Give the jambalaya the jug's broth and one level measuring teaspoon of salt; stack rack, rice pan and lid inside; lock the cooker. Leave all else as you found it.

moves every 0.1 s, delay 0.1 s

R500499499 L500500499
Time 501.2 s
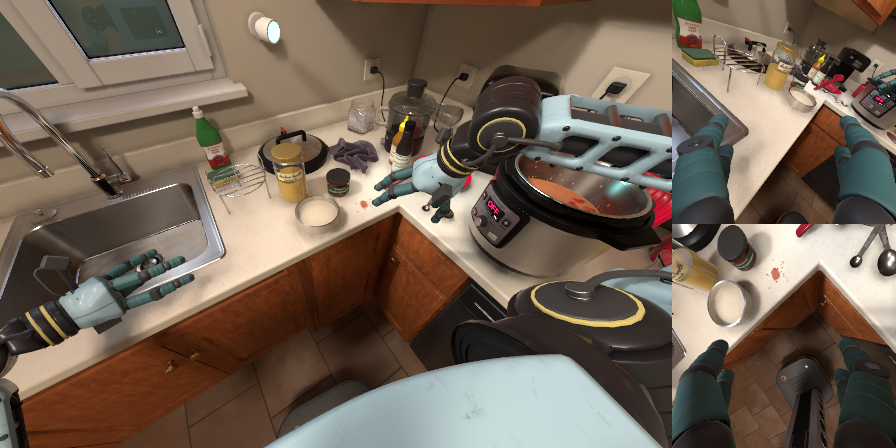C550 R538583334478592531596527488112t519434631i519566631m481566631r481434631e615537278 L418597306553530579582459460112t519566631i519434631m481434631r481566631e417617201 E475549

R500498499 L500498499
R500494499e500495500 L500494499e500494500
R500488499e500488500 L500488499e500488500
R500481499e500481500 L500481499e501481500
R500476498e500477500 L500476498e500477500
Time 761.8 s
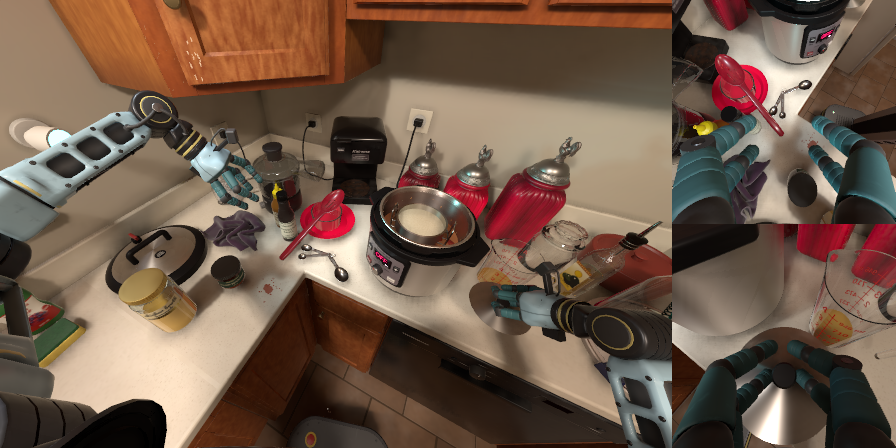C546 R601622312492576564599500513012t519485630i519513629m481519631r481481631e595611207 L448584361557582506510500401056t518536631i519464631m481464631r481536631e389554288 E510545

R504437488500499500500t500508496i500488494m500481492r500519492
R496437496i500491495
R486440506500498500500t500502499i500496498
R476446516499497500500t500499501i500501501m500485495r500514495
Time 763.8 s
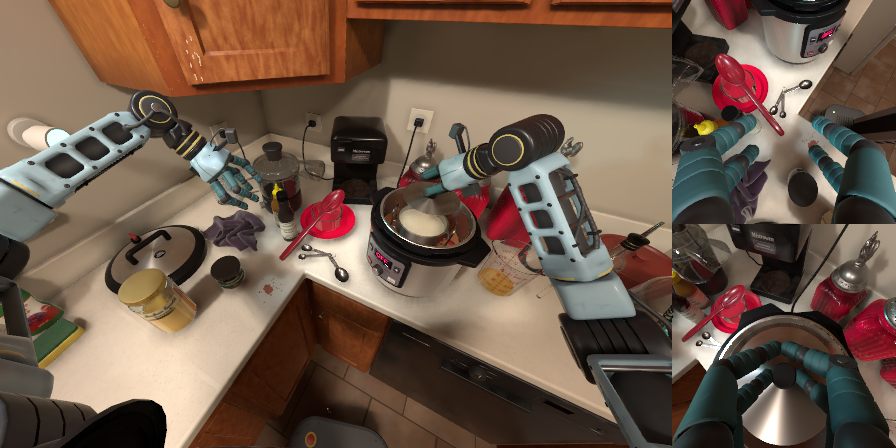C546 R558583363481577561596500530000t519491627i519504626m481518630r481482631e595586273 L448585361557582506510500401056t518536631i519464631m481464631r481536631e389553287 E510545

Rt500493503i500511504m500496499r500504499
Rt500492503i500511504m500497499r500503499
Rt500498501i500503501m500490497r500511496
Rt500506498i500492496m500482493r500518493
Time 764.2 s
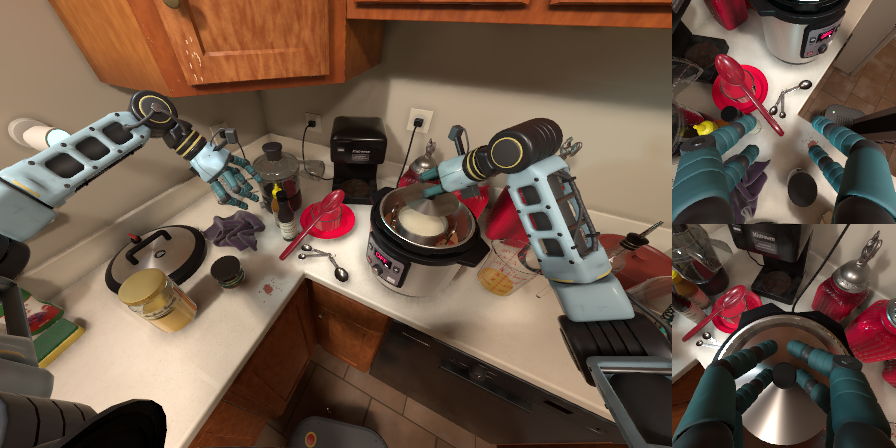C546 R558583363480576561595501530012t519485630i519513629m481519631r481481631e595586273 L448585361557582506510500401056t518536631i519464631m481464631r481536631e389553287 E510545

Rt500509497i500488495m500481492r500519492
Rt500506497i500491496
R501501498t500502499m500482493
R501505498t500498501i500503502m500488496r500513496
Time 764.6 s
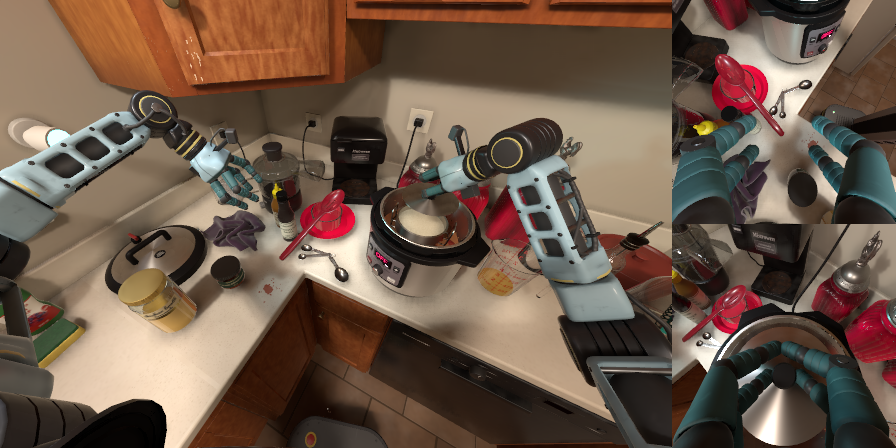C546 R558583363480576561595501530000t519491627i519504625m481518630r481482631e595586273 L448584361557582506510500401056t518536631i519464631m481464631r481536631e388553287 E510545

R501512498t500492503i500512504m500497499r500503499
R501521498i500511504m500496499r500504499
R501529497t500499500i500501500m500488496r500512496
R501530498t500508497i500489496m500481493r500519493
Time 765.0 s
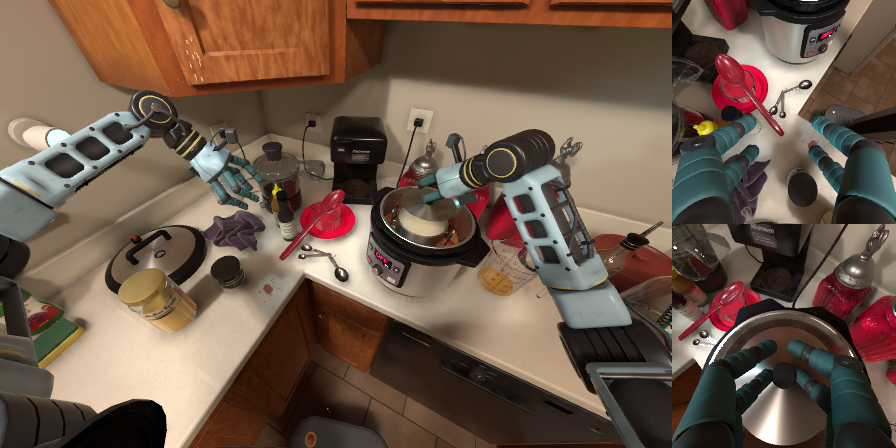C546 R558590363480576561595501531013t519485630i519513629m481519631r481481631e595590270 L448585361557582506510500401056t518536631i519464631m481464631r481536631e389553287 E510545

R501528498i500488495r500519493
R501523498
R501518498t500501499i500497498r500518492
R501511498t500497501i500503502m500488496r500512496
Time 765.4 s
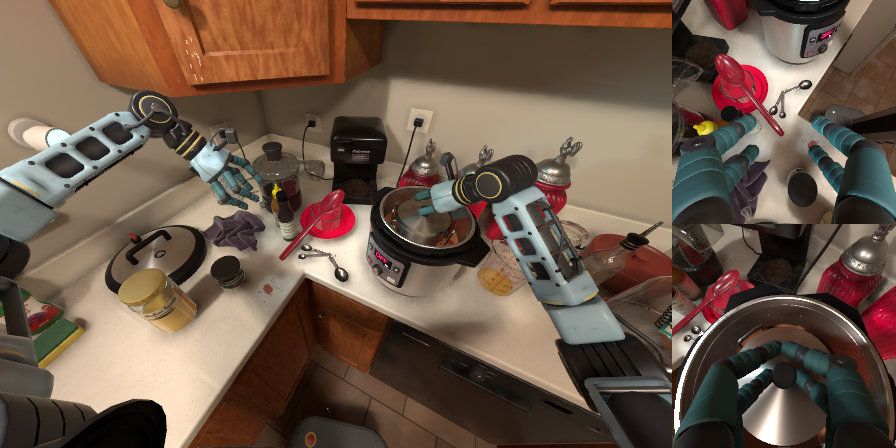C546 R558598363480576561595501531000t519491627i519505626m481518631r481482631e595594267 L448584361557582506510500401056t518536631i519464631m481464631r481536631e389553287 E510545

R501506498t500492503i500511504m500497499r500503499
Rm500496499r500504499
Rt500499500i500501500m500488496r500512496
R500500499t500508497i500490495m500481492r500519492
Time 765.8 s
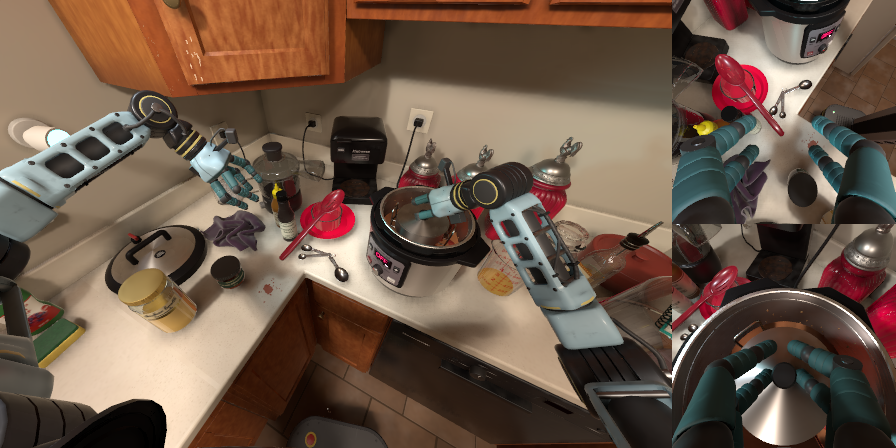C546 R558600362480576561595501531012t519485630i519513629m481519631r481481631e595594266 L448585361557582506510500401056t518536631i519464631m481464631r481536631e389553287 E510545

Ri500488495r500519492
hold
Rt500502499i500497499m500482493
R501499498t500497501i500502501m500487495r500513495
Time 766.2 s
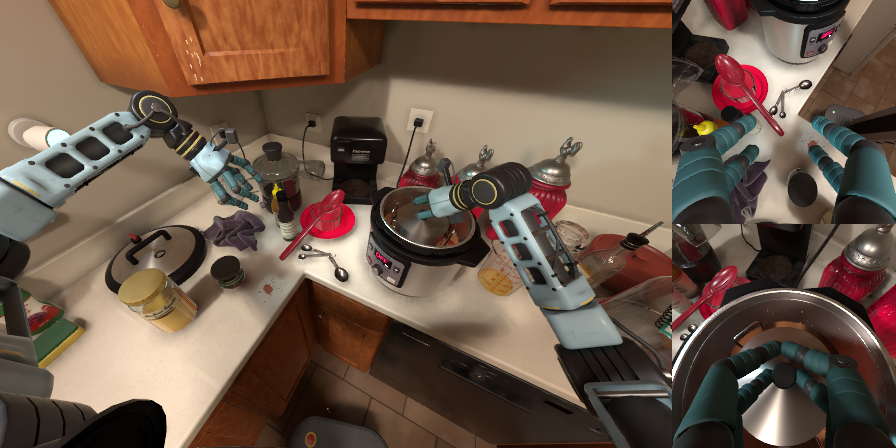C546 R558600363480576561595501530000t519491627i519504625m481518630r481482631e595594266 L448585361557582506510500401056t518536631i519464631m481464631r481536631e389553287 E510545

Rt500488503i500514504m500499499r500501499
Rt500481503i500523505m500510500r500490500
Rt500482503i500523505m500512501r500488501
Rm500513500r500487500
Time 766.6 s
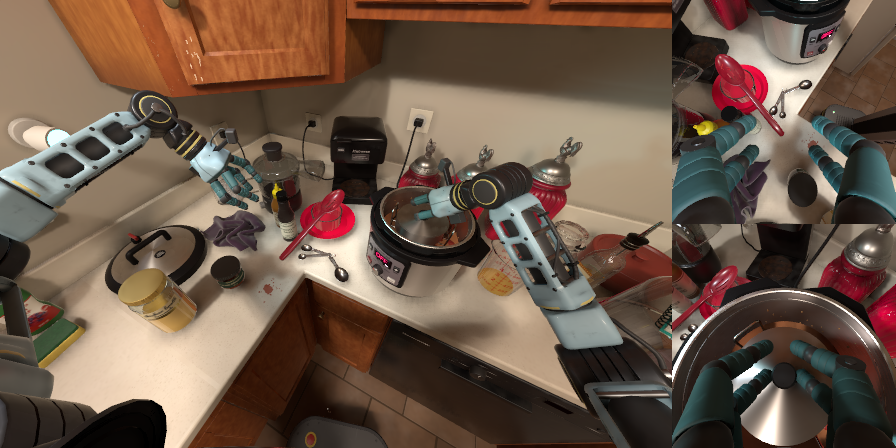C546 R558600362480576561595501531024t519478630i519518629m481522630r481478631e595594266 L448584361557582506510500401056t518536631i519464631m481464631r481536631e389553287 E510545

Ri500508501m500507500r500493500
Rm500502500r500498500
hold
hold
R501497499 L495500500500498502500t500495500i500505500m500505500r500495500
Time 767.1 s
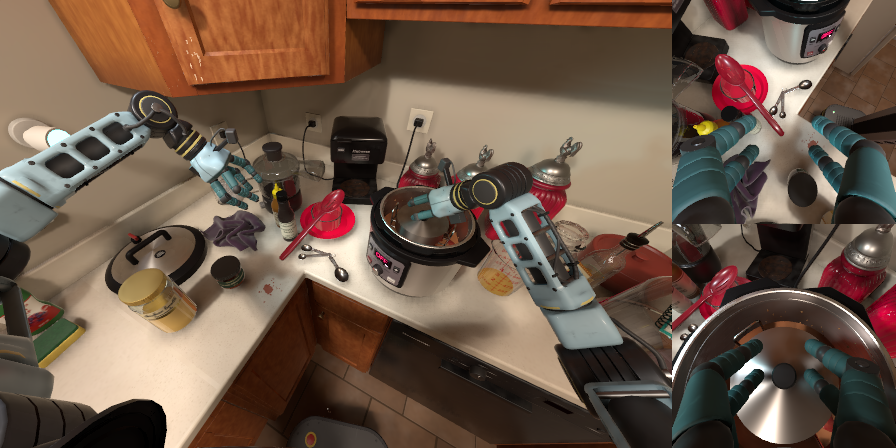C546 R558600362480576561595501530043t519470631i519530631m481530631r481470631e595594266 L448585361557582506510500401056t518536631i519464631m481464631r481536631e389553287 E510545

R501495499 L487502502501496503500
R500490499 L474504505501492507500t500495500m500505500r500495500
R500486498 L462506508501488509500t500498500
R500483498 L453508510501485512500t500495499i500507499m500507499r500493499
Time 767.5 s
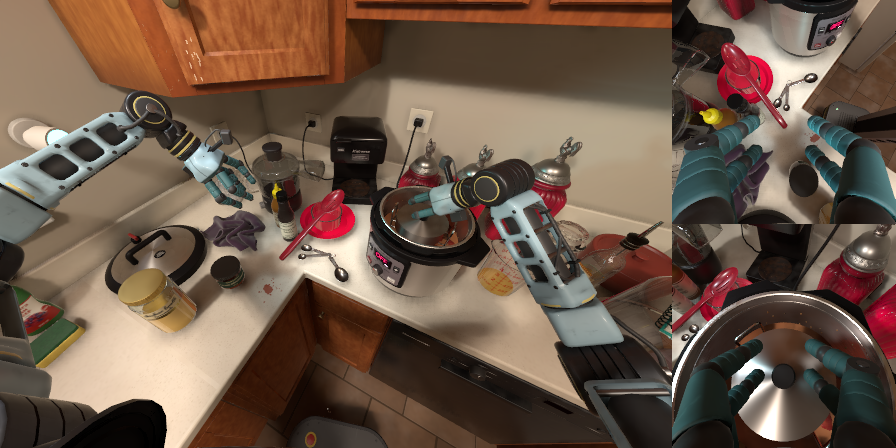C546 R558597363480576561595501531043t519470631i519530631m481530631r481470631e595593267 L440586363551585511519502402047t518531631i519468631m481468631r481532631e387553285 E510545

R500482498 L448509511501483513500t500498500i500503500m500503500r500497500
R501481499 L447510512500483514500t500495499i500507499m500507499r500493499
R501481499 L446511512500482515500t500501501i500499501m500498501r500502501
R502482498500501500500 L446512510499482515500
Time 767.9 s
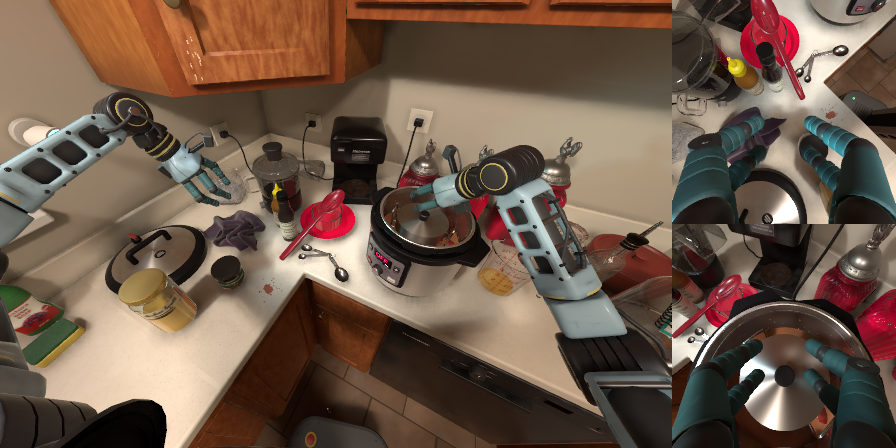C546 R559591363480576561595500530043t519470631i519530631m481530631r481470631e595591269 L421590368534592520538506408038t518528630i519473630m481474630r481526630e386553283 E510545

R503482496500502500500 L446513508498482515500
R506485494500503500500 L446514505498482514500t500501500i500498500m500498500r500502500
R508488492500504500500 L445515502498481513500
R510495490500506500500 L445517497498481513500
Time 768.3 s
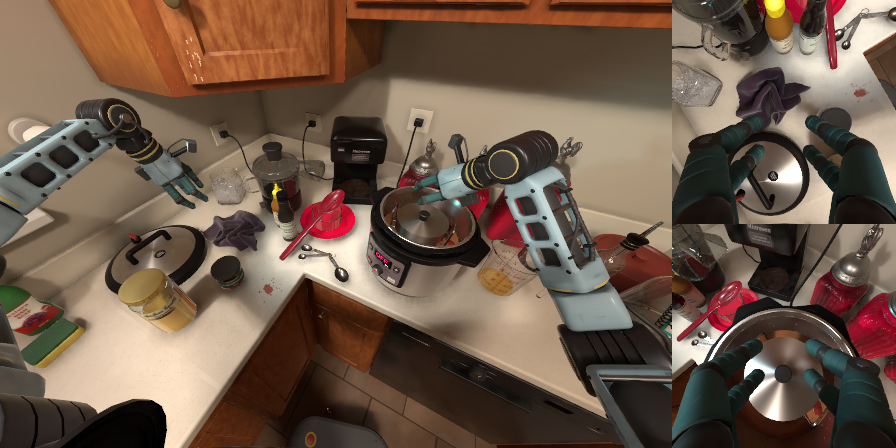C546 R560586361482577562596500527043t519470631i519530631m481530631r481470631e595589270 L401595371514596523556512418043t518530631i519470631m481470631r481530631e385553283 E510545

R510499489500506500500 L446520493497481513500e498500496
R511502489500507500500 L446522488497482512500
R511502489500507500500 L447524484498482511500
R511502489500507500500 L448526480498483510500
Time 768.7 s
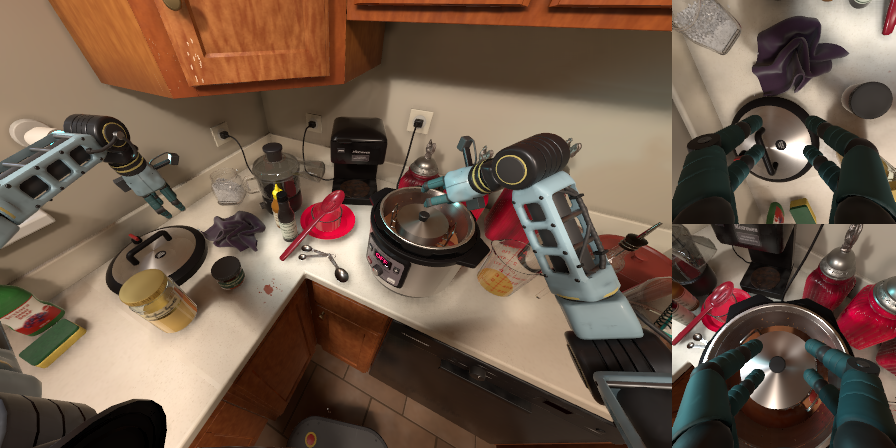C546 R564587358487576563598500519043t519470631i519530631m481530631r481470631e597590267 L381604368495598520571518431044t518530631i519470631m481470631r481530631e383555280 E510545

R510501489500506500500 L449527477498483509500
R510500489500506500500 L452527478498484509500
R510500490500506500500 L456527480498485508500
R509499492500505500500 L468523486498489506500
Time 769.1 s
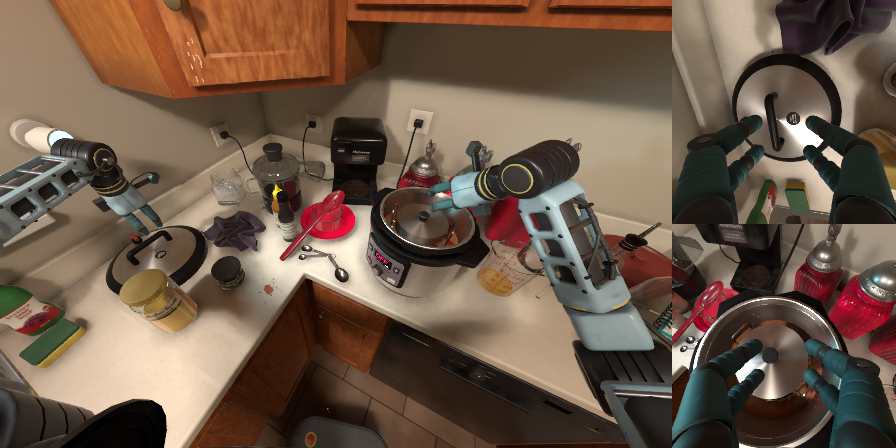C546 R567587355492576564599500512043t519470631i519530631m481530631r481470631e599592265 L363614361482597516581524446044t518530631i519470631m481470631r481530631e381557276 E510545

R507500494 L481518492
L492511496
hold
hold
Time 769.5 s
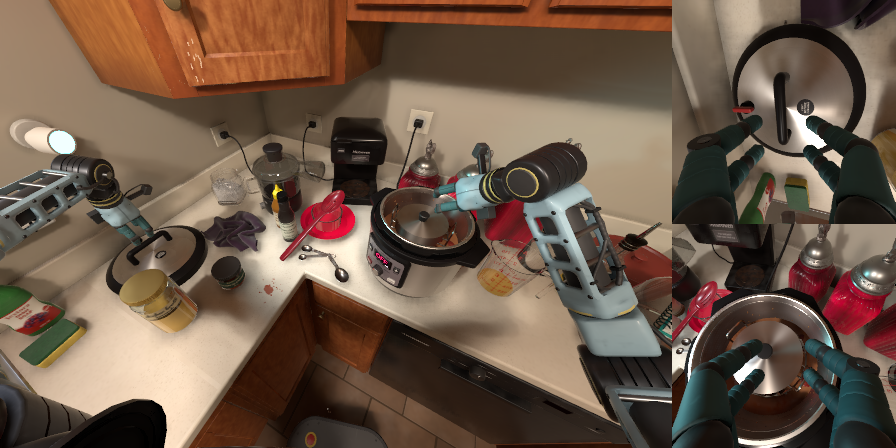C546 R568587353494576564600500509043t519470631i519530631m481530631r481470631e600592264 L358619360478597513583525450044t518530631i519470631m481470631r481530631e382558276 E510545

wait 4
L502499499
hold
L502498499
hold
hold
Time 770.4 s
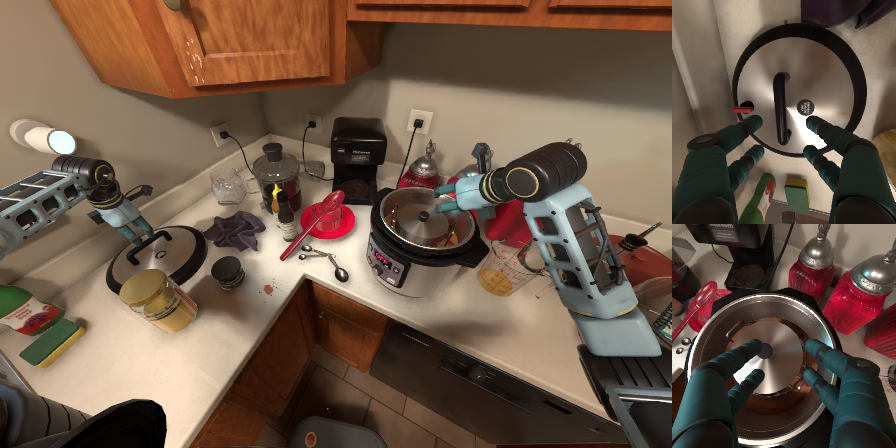C546 R568587353494576564600500509043t519470631i519530631m481530631r481470631e600592264 L358619360478597513583525450044t518530631i519470631m481470631r481530631e382558276 E510545

L501499499
hold
L500501500500499500500
L499503503500497500500
L497510506500496501500
L494521509500495501500
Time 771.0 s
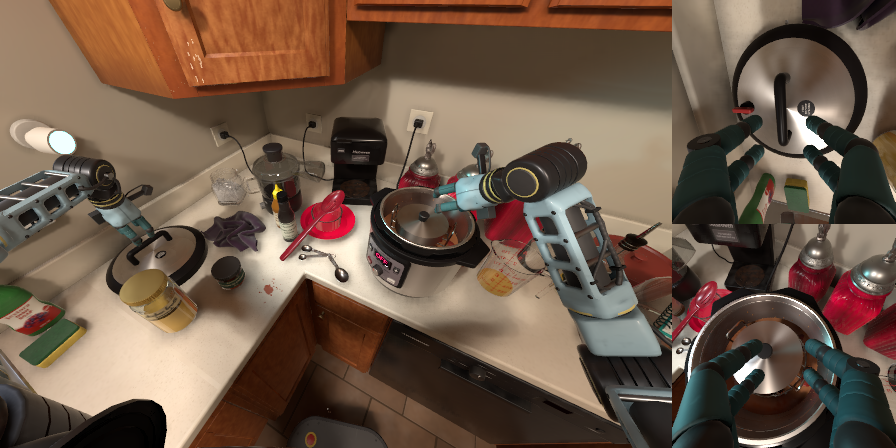C546 R568587353494576564600500509043t519470631i519530631m481530631r481470631e600592264 L357620361478597513584525452044t518530631i519470631m481470631r481530631e383558279 E510545

L492529509
L492533507
L493532504
L494528502
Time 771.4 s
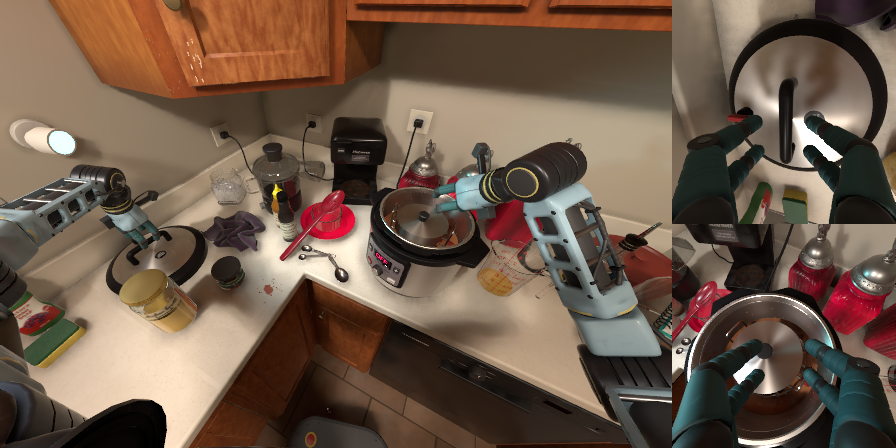C546 R568587353494576564600500509043t519470631i519530631m481530631r481470631e600592264 L355630364477597511586525455044t518530631i519470631m481470631r481530631e387562285 E510545

R501499498 L495521500
L498513500
L499507499
hold
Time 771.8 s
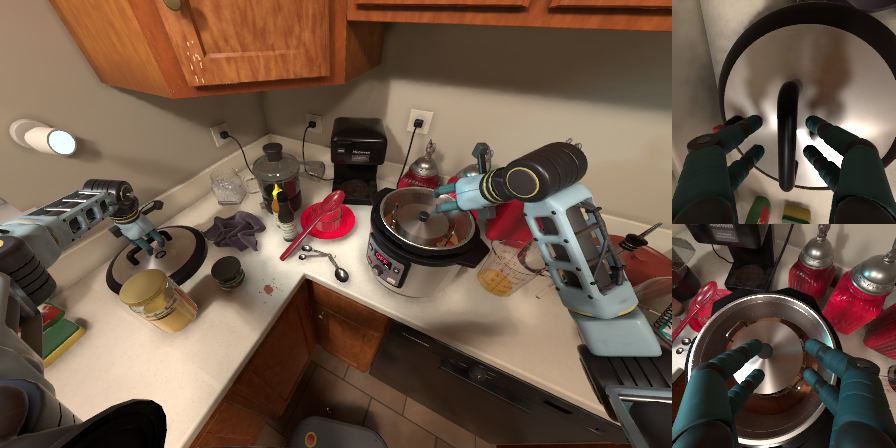C546 R568587353494576564600500509043t519470631i519530631m481530631r481470631e600592264 L353638365477597512585526455044t518530631i519470631m481470631r481530631e390565288 E510545

hold
hold
Lt500495500i500505500m500505500r500495500
hold
Lt500495500m500505500r500495500
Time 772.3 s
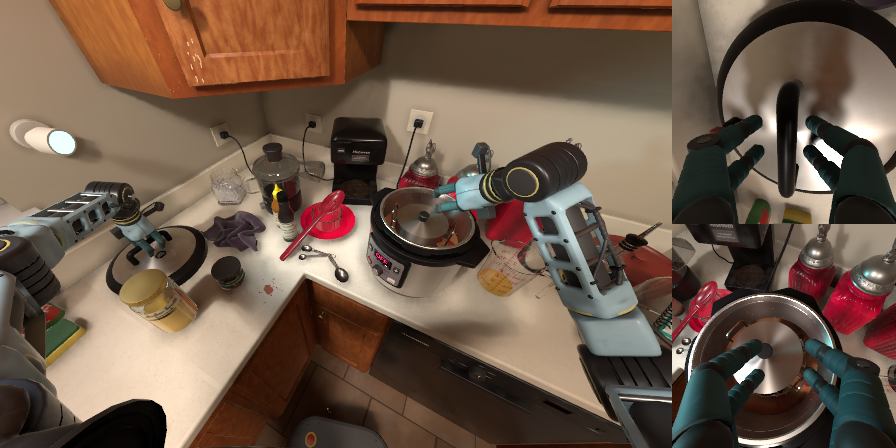C546 R568587353494576564600500509043t519470631i519530631m481530631r481470631e600592264 L353638365477597512585526455042t518529631i519470631m481470631r481530631e390565288 E510545

Lt500495500i500505500m500505500r500495500
Lt500495500i500505500m500505500r500495500
Lt500495500i500505500m500505500r500495500
Lt500495500i500505500m500505500r500495500
